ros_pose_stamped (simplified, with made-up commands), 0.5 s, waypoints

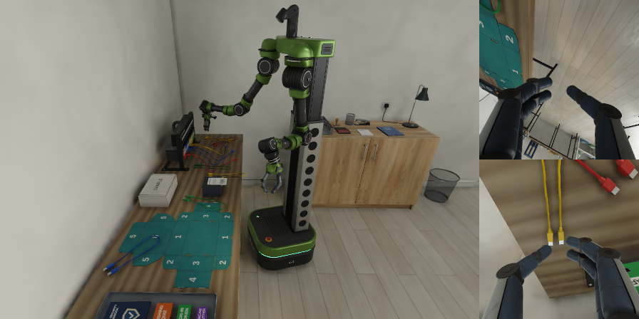R 464 -662 879, 6 -2 -100, 42 91 1, 22, tips 0 -20 145, 12 19 147, -12 19 147. L 282 427 921, 33 34 -88, -94 6 -33, 22, tips 0 20 146, 12 -19 147, -12 -19 147. Base. Camera 706 1508 1706, -21 -86 -46, -97 24 -1
right_pose: {position: {x: 0.4641, y: -0.6624, z: 0.8786}, orientation: {x: 0.214, y: 0.976, z: -0.003, w: 0.029}}
right_gripper: {position: 0.0223}
right_thumb: {thumb_x: 0.0000, thumb_y: -0.0204, thumb_z: 0.1454}
right_index: {index_x: 0.0115, index_y: 0.0191, index_z: 0.1468}
right_middle: {middle_x: -0.0115, middle_y: 0.0189, middle_z: 0.1467}
left_pose: {position: {x: 0.2816, y: 0.4268, z: 0.9209}, orientation: {x: -0.685, y: 0.685, z: 0.005, w: 0.247}}
left_gripper: {position: 0.0222}
left_thumb: {thumb_x: 0.0000, thumb_y: 0.0204, thumb_z: 0.1457}
left_index: {index_x: 0.0115, index_y: -0.0189, index_z: 0.1465}
left_middle: {middle_x: -0.0115, middle_y: -0.0189, middle_z: 0.1465}
base: {forward: 0.0000, left: 0.0000, turn_left: 0.000}

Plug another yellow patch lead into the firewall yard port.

right_pose: {position: {x: 0.4751, y: -0.6647, z: 0.8485}, orientation: {x: 0.222, y: 0.975, z: -0.006, w: 0.033}}
right_thumb: {thumb_x: 0.0000, thumb_y: -0.0207, thumb_z: 0.1453}
right_index: {index_x: 0.0115, index_y: 0.0188, index_z: 0.1467}
right_middle: {middle_x: -0.0115, middle_y: 0.0190, middle_z: 0.1466}
left_pose: {position: {x: 0.2808, y: 0.4270, z: 0.9210}, orientation: {x: -0.685, y: 0.685, z: 0.004, w: 0.247}}
left_gripper: {position: 0.0211}
left_thumb: {thumb_x: 0.0000, thumb_y: 0.0200, thumb_z: 0.1458}
left_index: {index_x: 0.0115, index_y: -0.0187, index_z: 0.1468}
left_middle: {middle_x: -0.0115, middle_y: -0.0187, middle_z: 0.1468}
base: {forward: -0.0001, left: -0.0004, turn_left: 0.000}
